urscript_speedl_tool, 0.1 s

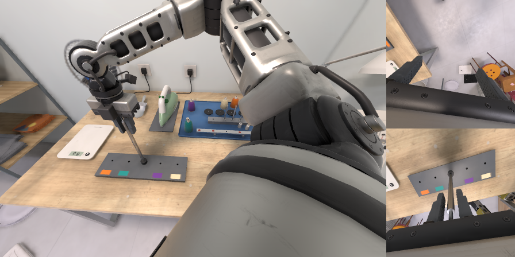R -212 297 293, 0 100 0, 99 0 -11, 24. L -510 125 -139, 0 100 0, -63 0 -78, 110. Base. Head -51 45. Camera 521, 0 71 71, 100 0 0

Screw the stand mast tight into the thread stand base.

speedl(in_tool([0.000, 0.000, 0.003, -0.01, 0.00, -2.06]), a=5) # right
rq_move(199) # right
speedl(in_tool([0.000, 0.000, 0.000, 0.00, 0.00, 0.00]), a=5) # left
rq_move(0) # left
set_base([0.000, 0.000, 0.00])
set_head([0.00, 0.00])
